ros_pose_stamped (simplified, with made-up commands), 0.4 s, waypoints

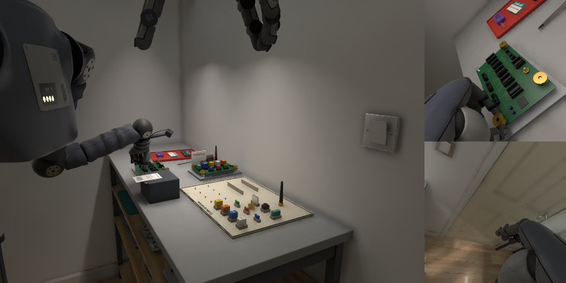R 400 -270 453, 0 0 -100, 100 0 0, 96, tips 15 -12 123, 21 106 124, 4 106 125, -13 107 122, -28 104 102. L 187 564 43, -1 0 -100, 31 -95 0, 6, tips 15 -32 124, 15 -62 126, 7 -44 63, -10 -41 57, -22 -41 51. Base. Camera 390 -574 414, 6 97 -21, 100 -6 0
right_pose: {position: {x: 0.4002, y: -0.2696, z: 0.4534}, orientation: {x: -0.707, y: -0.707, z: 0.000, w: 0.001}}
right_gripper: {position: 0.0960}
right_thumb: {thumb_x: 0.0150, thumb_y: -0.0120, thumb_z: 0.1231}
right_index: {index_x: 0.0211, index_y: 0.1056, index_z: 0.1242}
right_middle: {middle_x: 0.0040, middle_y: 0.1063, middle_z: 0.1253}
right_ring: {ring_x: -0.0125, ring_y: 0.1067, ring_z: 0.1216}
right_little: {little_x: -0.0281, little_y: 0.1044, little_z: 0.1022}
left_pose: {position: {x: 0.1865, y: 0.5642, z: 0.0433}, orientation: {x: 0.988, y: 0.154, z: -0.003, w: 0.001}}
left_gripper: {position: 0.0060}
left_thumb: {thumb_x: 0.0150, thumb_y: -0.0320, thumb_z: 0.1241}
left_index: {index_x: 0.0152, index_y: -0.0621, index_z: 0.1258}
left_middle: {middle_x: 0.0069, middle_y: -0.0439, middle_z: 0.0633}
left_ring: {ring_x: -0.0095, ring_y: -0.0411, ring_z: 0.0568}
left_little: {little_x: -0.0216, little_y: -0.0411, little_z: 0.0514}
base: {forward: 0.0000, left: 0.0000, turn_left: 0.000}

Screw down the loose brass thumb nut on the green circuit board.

right_pose: {position: {x: 0.3998, y: -0.2698, z: 0.4536}, orientation: {x: -0.707, y: -0.707, z: 0.000, w: 0.000}}
left_pose: {position: {x: 0.1866, y: 0.5646, z: 0.0442}, orientation: {x: 0.976, y: -0.216, z: 0.000, w: 0.003}}
left_gripper: {position: 0.0000}
left_thumb: {thumb_x: 0.0158, thumb_y: -0.0449, thumb_z: 0.1201}
left_index: {index_x: 0.0173, index_y: -0.0487, index_z: 0.1213}
left_middle: {middle_x: 0.0060, middle_y: -0.0449, middle_z: 0.0626}
left_ring: {ring_x: -0.0102, ring_y: -0.0436, ring_z: 0.0552}
left_little: {little_x: -0.0216, little_y: -0.0420, little_z: 0.0506}
